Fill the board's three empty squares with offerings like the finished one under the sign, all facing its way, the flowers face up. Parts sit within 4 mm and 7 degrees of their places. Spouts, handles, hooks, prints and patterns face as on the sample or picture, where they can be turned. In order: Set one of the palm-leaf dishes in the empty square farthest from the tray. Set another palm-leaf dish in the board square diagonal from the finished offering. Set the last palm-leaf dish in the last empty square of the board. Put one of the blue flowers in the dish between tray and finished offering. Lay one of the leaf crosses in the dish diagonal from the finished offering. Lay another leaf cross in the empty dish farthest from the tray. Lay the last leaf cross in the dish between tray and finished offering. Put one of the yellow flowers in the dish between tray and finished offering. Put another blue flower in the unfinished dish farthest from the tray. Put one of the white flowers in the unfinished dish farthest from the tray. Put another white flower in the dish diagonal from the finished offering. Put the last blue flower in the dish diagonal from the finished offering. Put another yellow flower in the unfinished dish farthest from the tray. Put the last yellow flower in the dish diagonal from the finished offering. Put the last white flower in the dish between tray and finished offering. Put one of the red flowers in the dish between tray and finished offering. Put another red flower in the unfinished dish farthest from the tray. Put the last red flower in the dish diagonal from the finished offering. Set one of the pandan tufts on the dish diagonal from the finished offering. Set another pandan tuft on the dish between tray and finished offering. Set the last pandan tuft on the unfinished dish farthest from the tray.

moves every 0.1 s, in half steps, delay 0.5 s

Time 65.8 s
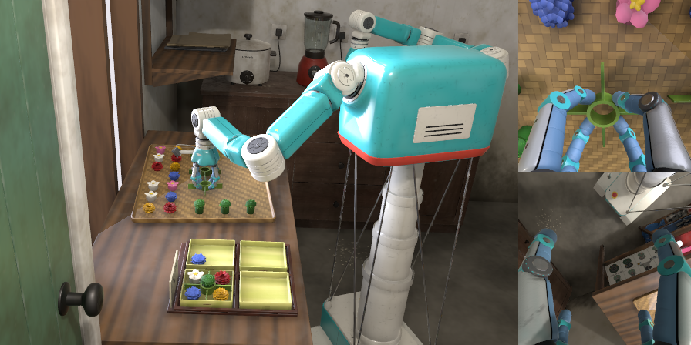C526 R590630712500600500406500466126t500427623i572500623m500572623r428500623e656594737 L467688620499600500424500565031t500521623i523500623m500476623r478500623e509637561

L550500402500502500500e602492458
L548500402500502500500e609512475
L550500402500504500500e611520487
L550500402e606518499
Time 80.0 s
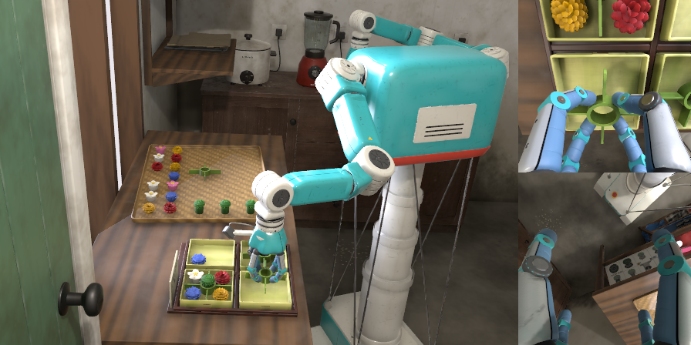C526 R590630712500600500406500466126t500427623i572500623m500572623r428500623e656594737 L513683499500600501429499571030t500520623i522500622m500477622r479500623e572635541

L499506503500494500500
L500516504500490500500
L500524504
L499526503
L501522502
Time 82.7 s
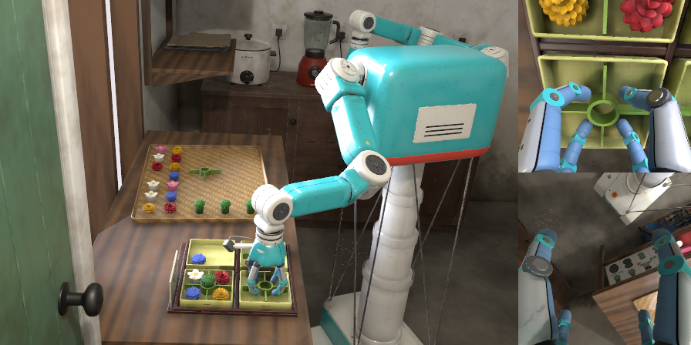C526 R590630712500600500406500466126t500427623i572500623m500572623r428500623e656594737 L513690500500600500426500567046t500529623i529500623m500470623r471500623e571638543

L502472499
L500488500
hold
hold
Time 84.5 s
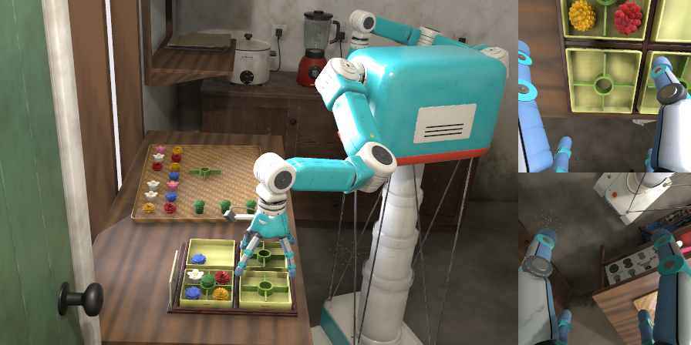C526 R590630712500600500406500466126t500427623i572500623m500572623r428500623e656594737 L513672500500600500426500567126t500572624i594500610m500428623r411500614e573631540

L472500589t500495500m500511500e496534518
L471502596502498499500t500495500m500512500e490532516
L469502600t500495500m500513500e483532516
L468500598t500493500m500512500e477532517
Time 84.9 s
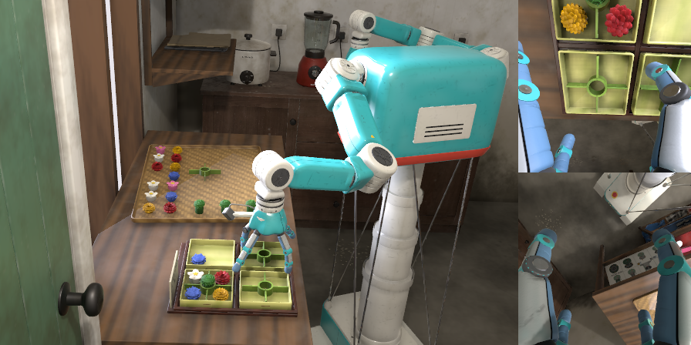C526 R590630712500600500406500466126t500427623i572500623m500572623r428500623e656594737 L512672504500600500426500567112t500562624i597500608m500437624r404500609e573632540

L468500598t500492500m500512500e477518508
L470504597t500491500m500512500e476508501
L470504597t500492500m500510500e471502497
L468504598t500492500m500505500e463498494
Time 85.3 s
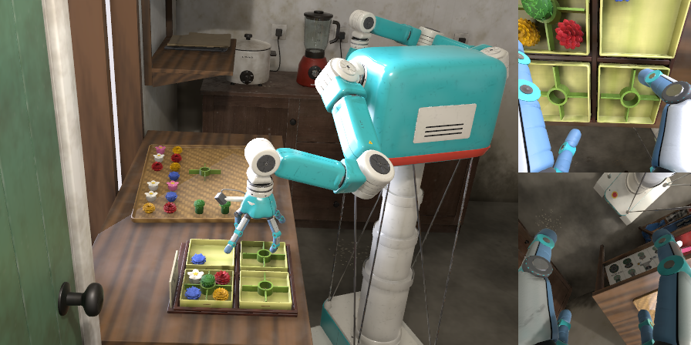C526 R590630712500600500406500466126t500427623i572500623m500572623r428500623e656594737 L506673523500600500426500567092t500555623i597500608m500450623r404500608e573639544

L468504598t500488500m500504500e456490489
L470504597t500491500m500501500e446498497
L470504597t500497499i499500501m500507498r502500502e438496498
L468504598t500497500i499500500m500501500r499500500e429490499
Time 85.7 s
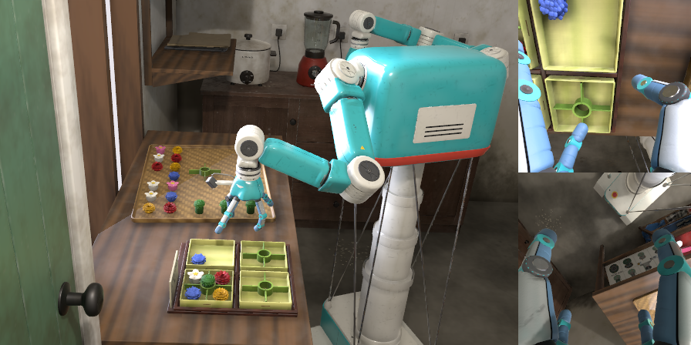C526 R590630712500600500406500466126t500427623i572500623m500572623r428500623e656594737 L499674544500600500425500567069t500546623i597500608m500463623r404500608e568643546

L470504597502498499500t500497499m500503499r500500501e422488502
L469506600t500494499i498500502m500505499r504500503e415486506
L470504597t500500501i502500498m500499500r501500500e409480512
L470504597t500497500i502500498m500504500r501500501e407482521
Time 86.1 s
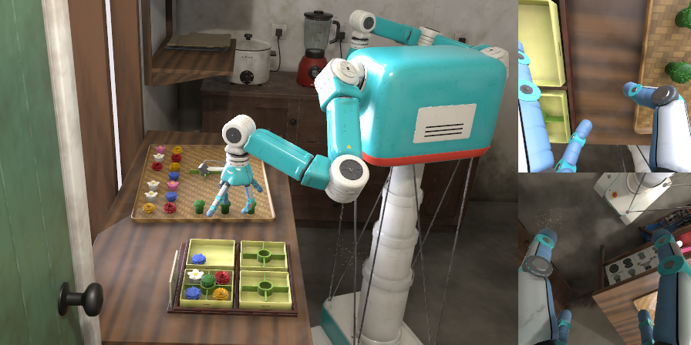C526 R590630712500600500406500466126t500427623i572500623m500572623r428500623e656594737 L492675566500600500426500567051t500534623i597500608m500469623r404500608e558642544

L470504597t500500501i503500497m500496501r497500498e405478530
L468504598i503500497e402472538
L470502597e406478549
L470502597
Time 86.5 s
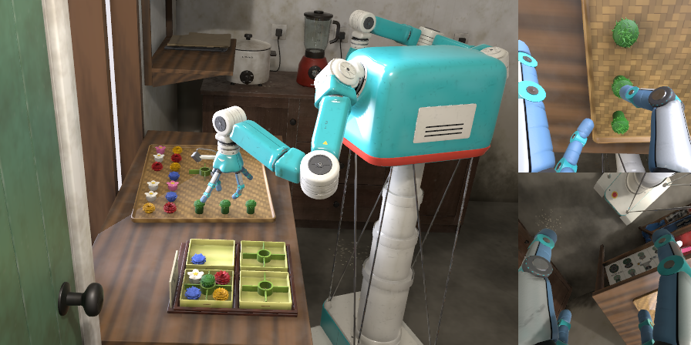C526 R590630712500600500406500466126t500427623i572500623m500572623r428500623e656594737 L485677588500600500425500566044t500531622i593500611m500473622r405500610e541640545

L470502597e421494569
L469500600e421482573
L470500597500498500500
L470500594
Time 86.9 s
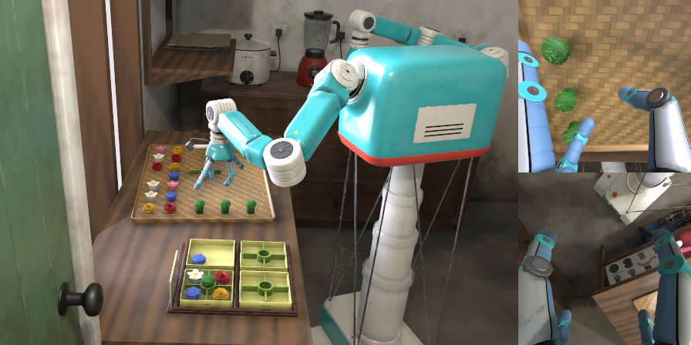C526 R590630712500600500406500466126t500427623i572500623m500572623r428500623e656594737 L478679610500600500425500566044t500529623i593500612m500473623r404500609e519634551

L473498586
L476496571
L484496551
L491498534
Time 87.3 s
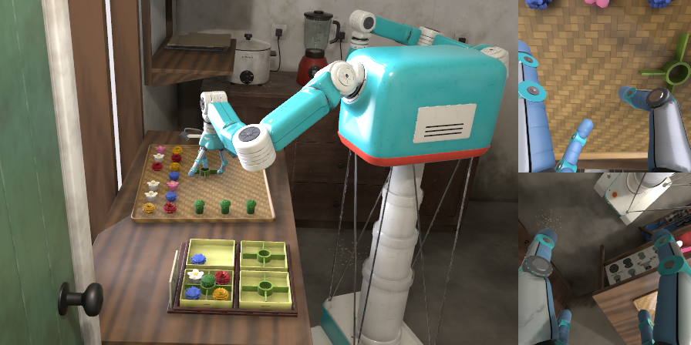C526 R590630712500600500406500466126t500427623i572500623m500572623r428500623e656594737 L471680631500600500425500566046t500530623i593500612m500471623r404500609e501632566

L496498518
hold
hold
hold
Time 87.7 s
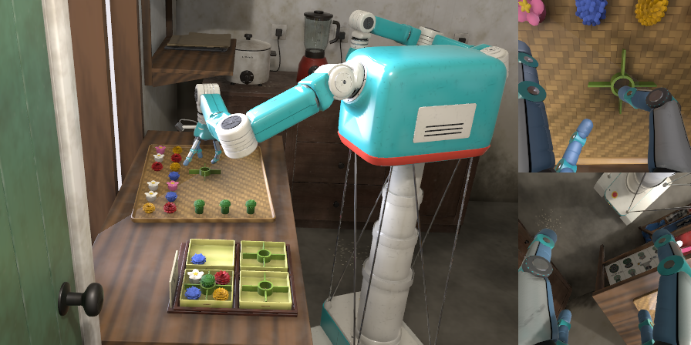C526 R590630713500600500406500466126t500427623i572500623m500572623r428500623e656594737 L465680650500600499424500565046t500530623i593500612m500471623r404500609e491632583

L502520499
L502542499
L500548500
L500544500
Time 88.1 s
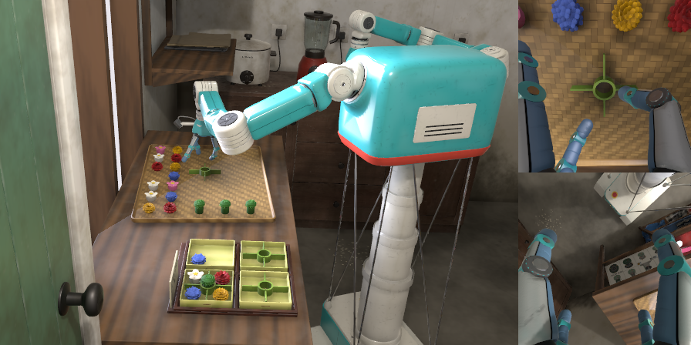C526 R590630712500600500406500466126t500427623i572500623m500572623r428500623e656594737 L463680655499600500424500565046t500530623i593500612m500471623r404500609e489632588

L500534500
L500524500
L502512499
hold
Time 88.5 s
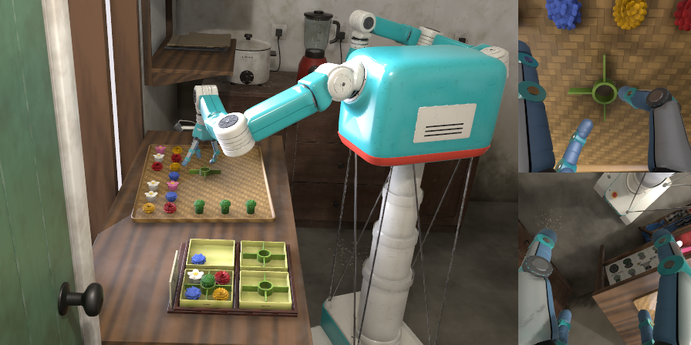C526 R590630712500600500406500466126t500427623i572500623m500572623r428500623e656594737 L464685655500600500424500565046t500530623i593500612m500471623r404500609e490634588

hold
hold
Lt500494500m500504501
hold
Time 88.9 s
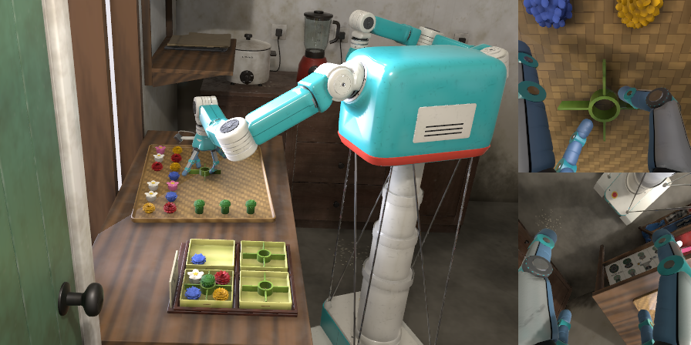C526 R590630712500600500406500466126t500427623i572500623m500572623r428500623e656594737 L464693655500600500424500565046t500530623i593500612m500471623r404500609e491637589

Lt500494500m500505500
Lt500494500m500506500
Lt500495500m500506500
Lt500498500m500501500
Lt500498499i502500498m500504498r501500501
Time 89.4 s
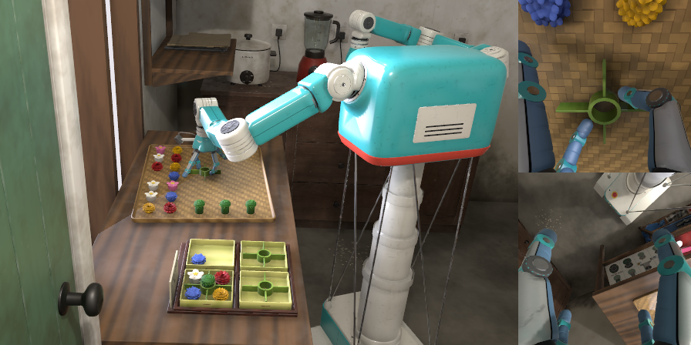C526 R590630712500600500406500466126t500427623i572500623m500572623r428500623e656594737 L464694655499600500424500565044t500529623i593500612m500471623r404500609e491638589

Lt500498498i501500499r502500502
L499486498t500495498m500507498r503500502e502504499
L499466498i501500499
L503450489
L504438473t500496499r503500502
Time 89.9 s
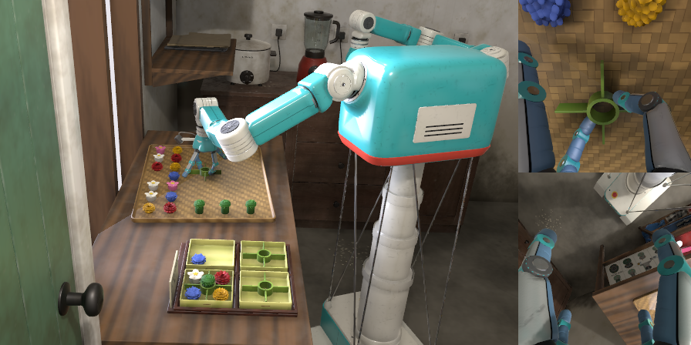C526 R590630712500600500406500466126t500427623i572500623m500572623r428500623e656594737 L464694655499600500424500565033t500522624i593500612m500475624r404500609e491638589

L508446446
L512468415
L515488395500502500500e544486411
L515496391
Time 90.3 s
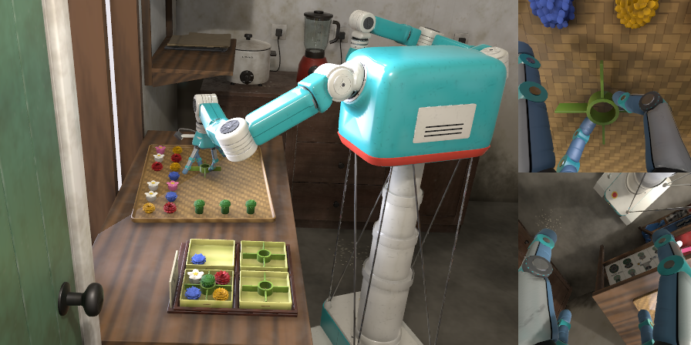C526 R590630712500600500406500466126t500427623i572500623m500572623r428500623e656594737 L464689655499600500424499565032t500521623i591500613m500476624r407500611e491637589

L515498391500502500500
L514500393
L514500393500502500500
L513500392
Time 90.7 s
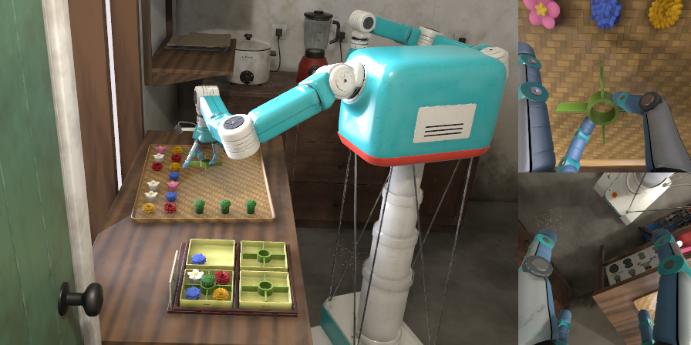C526 R590630712500600500406500466126t500427623i572500623m500572623r428500623e656594737 L465680641499600500424499566031t500521624i591500613m500477624r409500613e493631577

L515500391500502500500
L514500393e579502452
L514498393498502501500e581518464
L514500393e580526476
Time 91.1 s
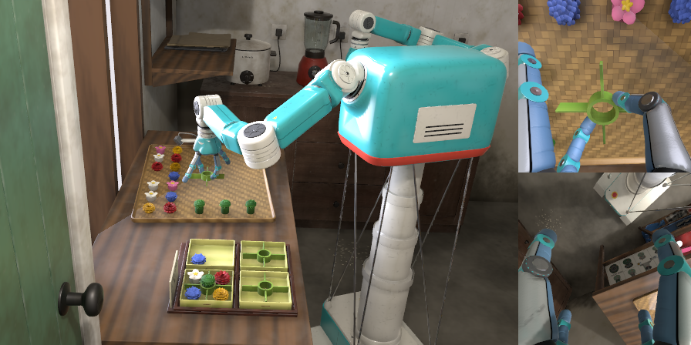C526 R590630712500600500406500466126t500427623i572500623m500572623r428500623e656594737 L469680617499600501425499567031t500521624i591500613m500477624r410500613e506628558

L515500391499502498500e575516479
L516500392499502498500e567516485
L514500393498502501500e562510488
L514500393498502501500e554514495
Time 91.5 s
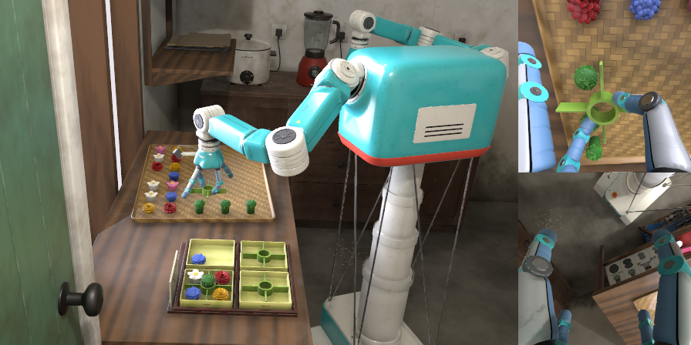C526 R590630712500600500406500466126t500427623i572500623m500572623r428500623e656594737 L472680594499600501426499568031t500521623i590500613m500477624r410500613e523626545

L513500392500502500500e546510496
L514500393500502500500e537512501
L512500399e527504499
L511504413500502500500e518494495
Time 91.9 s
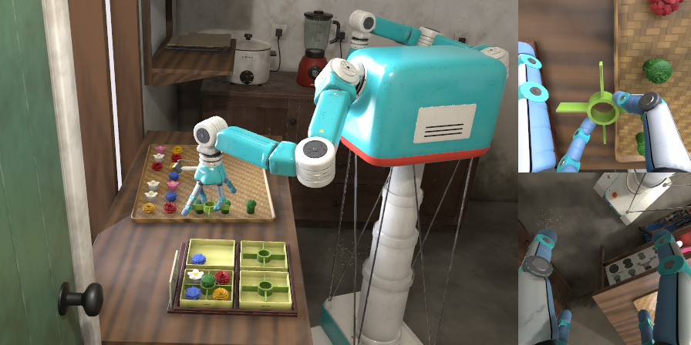C526 R590630712500600500406500466126t500427623i572500623m500572623r428500623e656594737 L475680570500600501427500569031t500521623i590500613m500477624r410500613e539630540

L509506430e512496496
L506508452498502501500e505512506
L504506473e503518510
L503502489e500510504
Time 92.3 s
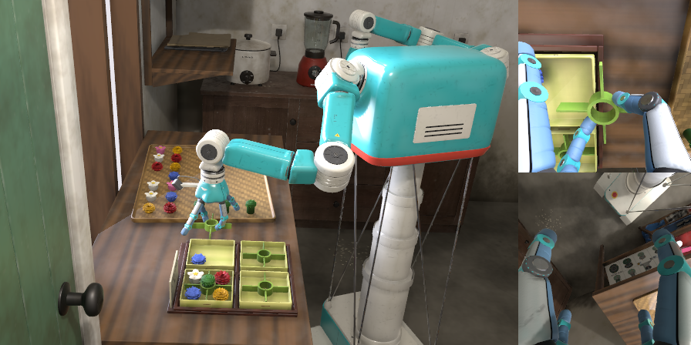C526 R590630712500600500406500466126t500427623i572500623m500572623r428500623e656594737 L479680546500600501428499570030t500521623i591500613m500477624r410500613e550632539

hold
hold
hold
L497502499
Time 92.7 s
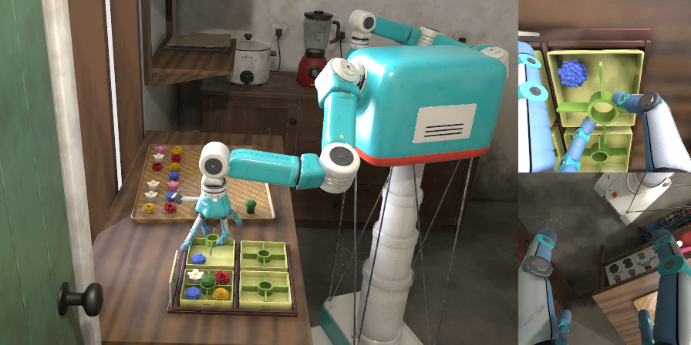C526 R590630712500600500406500466126t500427623i572500623m500572623r428500623e656594737 L480682533500600501429499571030t500521623i591500613m500477624r410500613e552633539

L495508496
L495510496500502500500
L496512497
L498518501
L500526500
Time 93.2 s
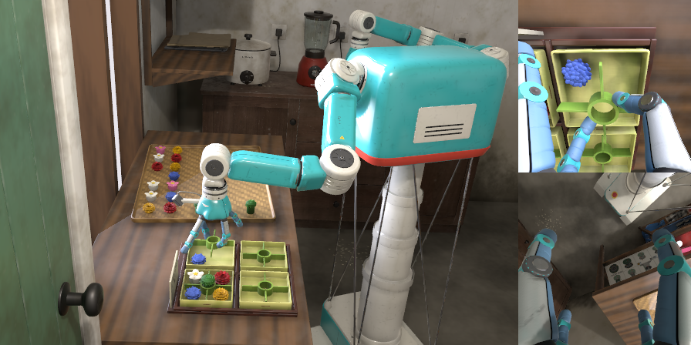C526 R590630712500600500406500466126t500427623i572500623m500572623r428500623e656594737 L481682532500600500429500571030t500521623i591500613m500477624r410500613e553634540

L502526499
L502520499
hold
hold
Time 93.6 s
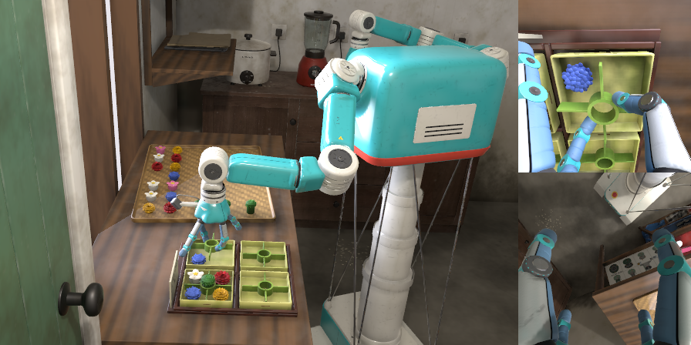C526 R590630712500600500406500466126t500427623i572500623m500572623r428500623e656594737 L480685531500600500430500571030t500521623i591500613m500477624r410500613e552634540

hold
Lt500498499i501500499m500502499
Lt500501500i501500500m500500501
Lt500502500m500498500
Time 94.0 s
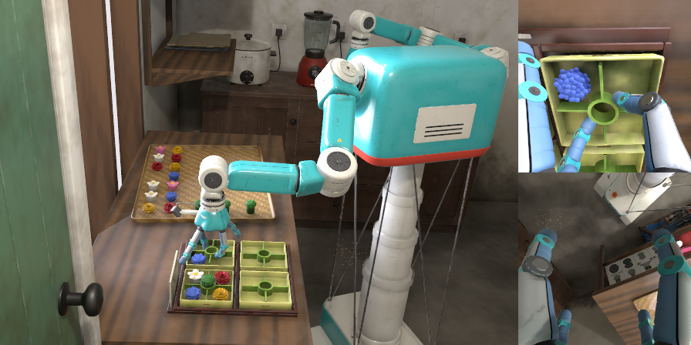C526 R590630712500600500406500466126t500427623i572500623m500572623r428500623e656594737 L480690531500600500430500571030t500521623i591500613m500478624r410500613e552636541

Lt500503500i501500500m500497500
Lt500504500m500496499
Lt500507500i501500499m500493500r498500499
Li502500498m500495500r496500497
Li504500497m500497500r496500497
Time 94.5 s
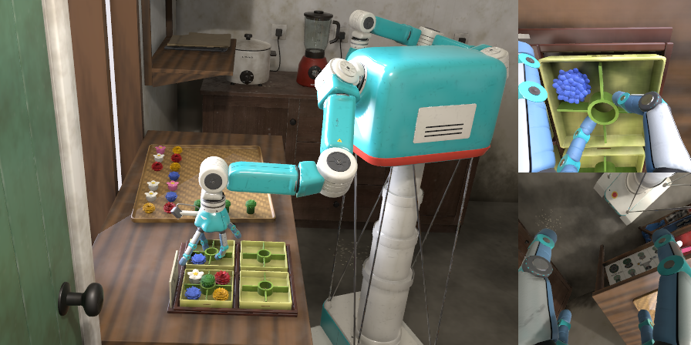C526 R590630712500600500406500466126t500427623i572500623m500572623r428500623e656594737 L480691531500600500430500571031t500521623i591500613m500477624r410500613e552637541

Li503500497r497500497
Li503500497r497500498
L499488498i504500497
L499468498
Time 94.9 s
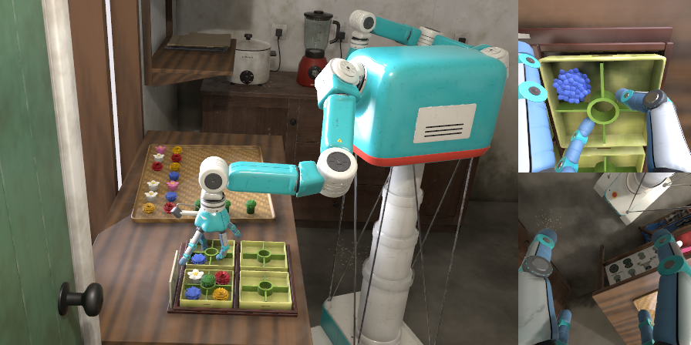C526 R590630712500600500406500466126t500427623i572500623m500572623r428500623e656594737 L480691531500600500430500571042t500527624i591500613m500472624r408500612e552637541

L495454507500494500500e494492497
L482454521500482500500e482496500
L470464534502472499500e469502505
L464476539502466499500
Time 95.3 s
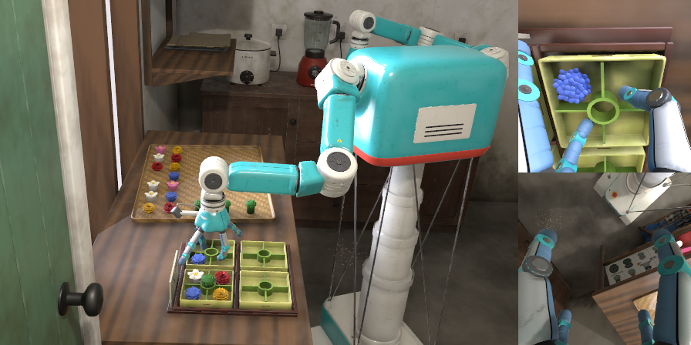C526 R590630712500600500406500466126t500427623i572500623m500572623r428500623e656594737 L480691531500600500430500571046t500530624i593500611m500470624r404500609e552637541

L461486543500462500500
L461492543500462500500
L461494543500464500500
L463496542501464497500
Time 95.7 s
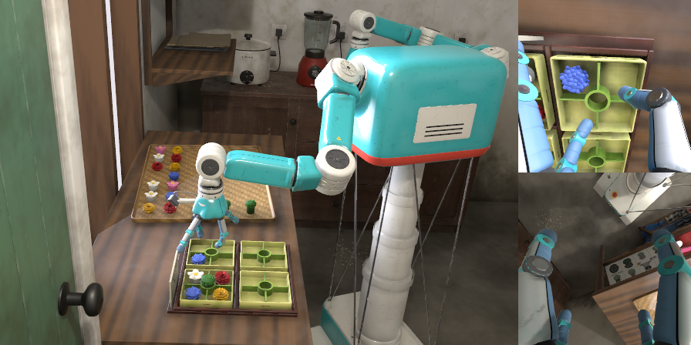C526 R590630712500600500406500466126t500427623i572500623m500572623r428500623e656594737 L477682534500600500424500565046t500530624i596500608m500470624r404500609e550635540

L461498543502462499500
L462498545500462500500
L462498545500462500500e460498514
L461498543502462499500e461484507
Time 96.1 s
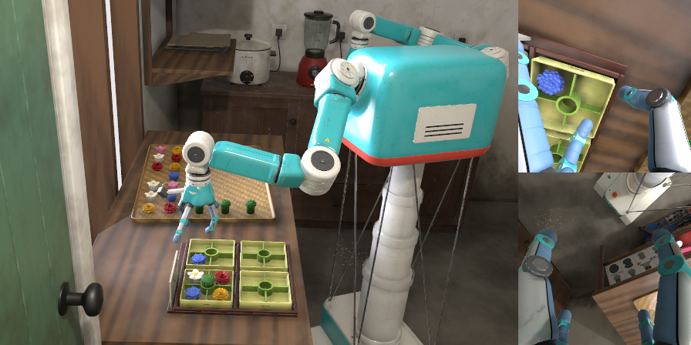C526 R590630712500600500406500466126t500427623i572500623m500572623r428500623e656594737 L469679544499600500409499541046t500530624i596500608m500470624r404500609e542637543

L461498543502462499500e460484510
L461496543500462500500e459486512
L461496543500462500500e460488514
L463498542500462500500
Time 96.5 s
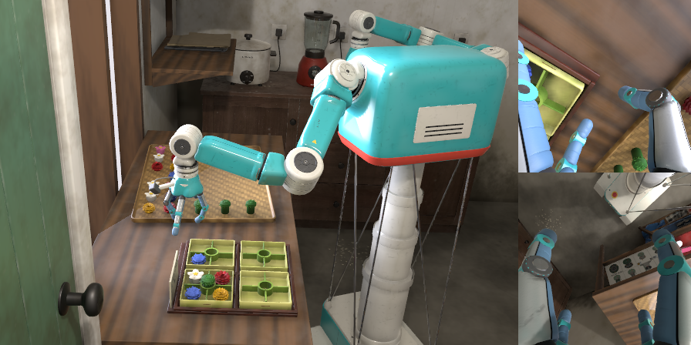C526 R590630712500600500406500466126t500427623i572500623m500572623r428500623e656594737 L460679553500600500401500514046t500530624i596500608m500470624r404500609e532640548

L463498542502462499500e459498526
L461496543502462499500e458488524
L461496543500462500500e459490526
L461498543500462500500e460502535
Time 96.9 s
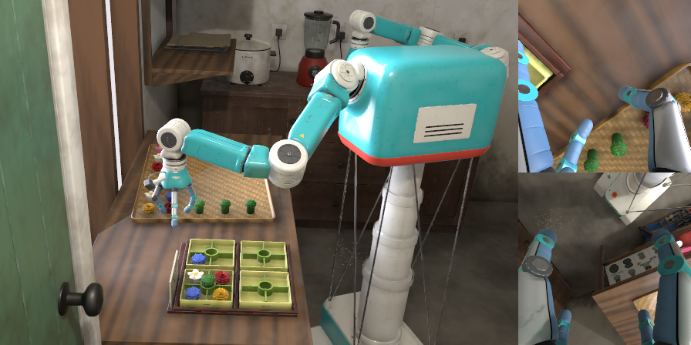C526 R590630712500600500406500466126t500427623i572500623m500572623r428500623e656594737 L452679563500600500401500485046t500530624i596500608m500470624r404500609e523636550

L463498542500464500500
L463498542500464500500
L465496541500464500500
L468496535502468499500
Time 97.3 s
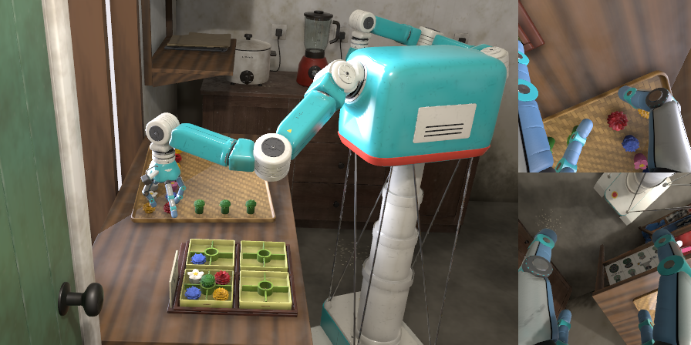C526 R590630712500600500406500466126t500427623i572500623m500572623r428500623e656594737 L443679572500600501410500457046t500530624i596500608m500470624r404500609e514635555

L475498529502478499500
L479498525500488500500
L486498516
L492496506500498500500
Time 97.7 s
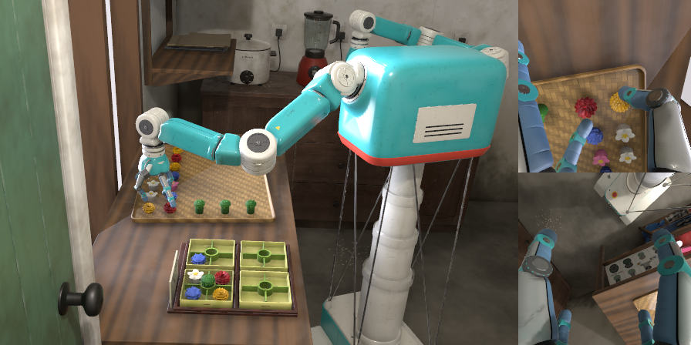C526 R590630712500600500406500466126t500427623i572500623m500572623r428500623e656594737 L435679582499600500425500433046t500530624i596500608m500470624r404500609e506635563

hold
hold
hold
L503522501500506500500
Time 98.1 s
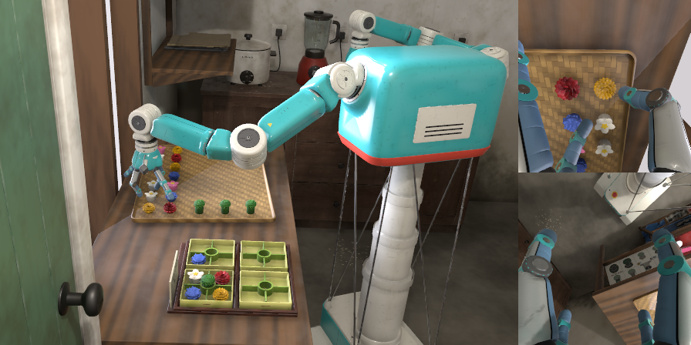C526 R590630712500600500406500466126t500427623i572500623m500572623r428500623e656594737 L429679588500600500436500423046t500530624i596500608m500470624r404500609e500635570

L503544501500512500500
L502550499
L500544500
L500536500
L500526500
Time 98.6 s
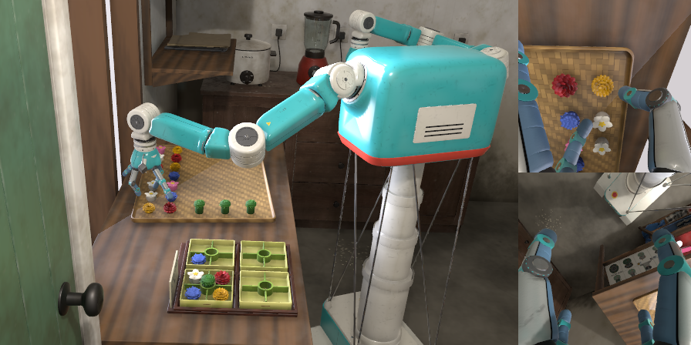C526 R590630712500600500406500466126t500427623i572500623m500572623r428500623e656594737 L429679588500600500436500423046t500530624i596500608m500470624r404500609e498634571

L500512500
hold
hold
hold
